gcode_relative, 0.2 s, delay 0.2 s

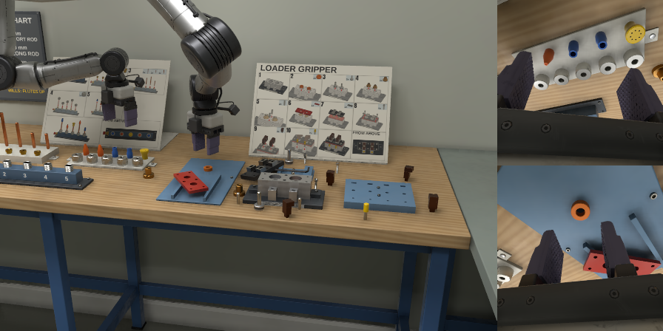R 276 -298 76, 0 0 -100, -1 -100 0, 44. L 200 -11 125, 0 0 -100, 0 -100 0, 94. Base. Camera -745 -1335 573, 71 61 -36, 65 -76 0

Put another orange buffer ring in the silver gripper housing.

T1 G91 G1 X3.6 Y-0.8 Z-21.7 A-0.5 B0.1 C0.5 S44.4
